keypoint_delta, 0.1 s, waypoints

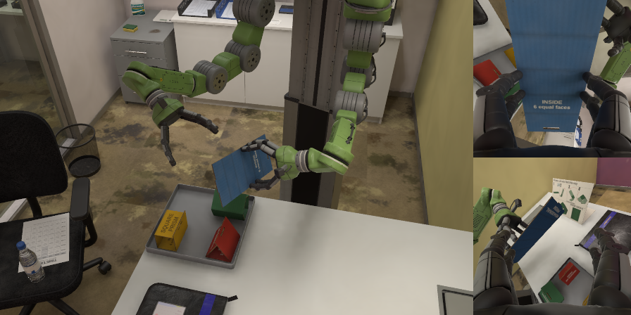R -140 764 966, 62 51 -60, -79 35 -51, 126, tips 18 -74 147, 18 74 146, -18 74 146, -18 -74 147. L 26 854 975, -85 39 35, -21 -87 45, 95, tips 19 56 148, 18 -55 148, -18 -55 147, -18 58 147. Base. Camera 1250, -2 64 76, 100 2 0

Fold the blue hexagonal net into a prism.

R505467474509445499536503511t500500500i500500500m500500500 L488471483519460512465443528t500477500i500539496m500539496r500457496 B501500500
